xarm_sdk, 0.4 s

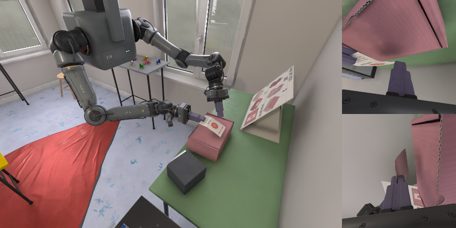R 649 -16 935, 99 14 -3, -3 0 -100, 0. L 709 54 946, 49 -46 -74, 68 73 0, 0. Base. Camera 871 -564 1420, -47 63 -62, 81 59 -2
right.set_servo_cartesian([649.1, -15.7, 934.7, -91.9, 0.1, -81.8])
right.set_gripper_position(2)
left.set_servo_cartesian([709.3, 54.5, 945.9, -179.7, 42.0, 137.3])
left.set_gripper_position(0)
base.move(0.0, 0.0, 0.0)

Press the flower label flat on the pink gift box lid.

right.set_servo_cartesian([648.4, -17.1, 913.1, -97.2, 0.9, -82.2])
left.set_servo_cartesian([732.1, 18.0, 938.2, -179.7, 42.0, 137.3])
left.set_gripper_position(4)
